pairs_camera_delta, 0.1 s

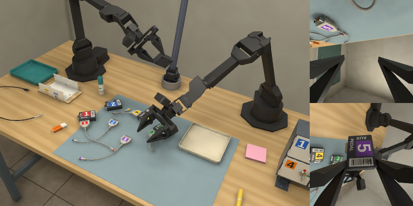R 12 -182 1118, 66 74 10, 67 -53 -52, 49. L -39 116 1024, -78 60 -20, 55 49 -67, 66. Camera 828, 4 -78 -62

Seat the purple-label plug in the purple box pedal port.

R: position x=+0 y=+0 z=+0 rotation rx=+0.1 ry=+0.0 rz=+0.0 grip=-10 | L: position x=-2 y=+0 z=+0 rotation rx=+5.2 ry=-6.3 rz=+0.6
